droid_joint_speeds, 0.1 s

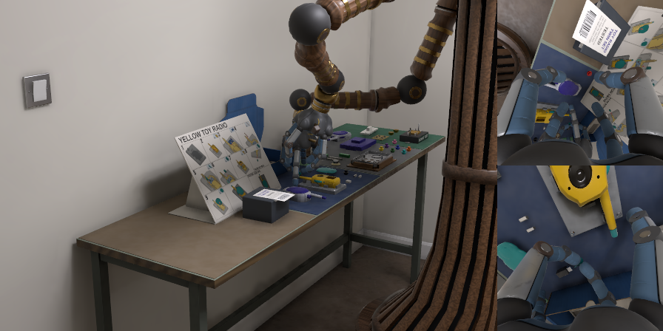R joints -26 15 -12 77 3 -92 15, 543 89 25, 0 0 -100, 92 38 0, 6, tips 0 -13 163, 116 0 177, 0 12 163, -132 0 167. L joints 79 79 -147 136 14 -69 -20, 391 353 168, 33 12 -94, 22 96 20, 80, tips 0 50 179, 50 0 179, 0 -50 179, -50 0 179. Torso joints 564. Base. Camera -689 2228 783, 54 -79 -28, -83 -56 -1

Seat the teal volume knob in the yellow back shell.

[0.00, -0.01, 0.00, 0.17, 0.00, -0.16, 0.00, 1.00, 0.000, 0.000, 0.000, 0.000, 0.000, 0.000, 0.000, 0.000, 0.000, 0.000, 0.000, 0.000, 0.00, 0.00, 0.00, 0.00, 0.00, 0.00, 0.00, 0.59, 0.000, 0.000, 0.000, 0.000, 0.000, 0.000, 0.000, 0.000, 0.000, 0.000, 0.000, 0.000, 0.000, 0.000, 0.000, 0.00]
